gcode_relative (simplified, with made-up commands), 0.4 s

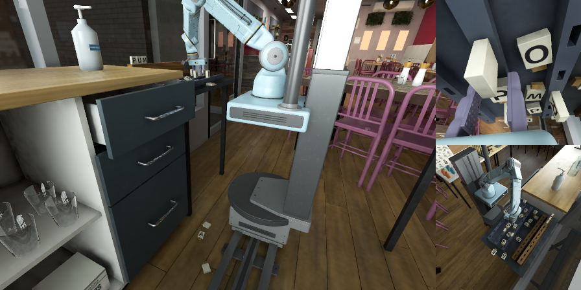R 550 -170 848, -4 -21 -98, 99 11 -6, 31. Base. Camera -127 988 982, 37 -83 -42, -91 -42 3

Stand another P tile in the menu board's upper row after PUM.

G91 G1 X14.2 Y7.5 Z40.8 A4.4 B-4.0 C-4.5 S21.0
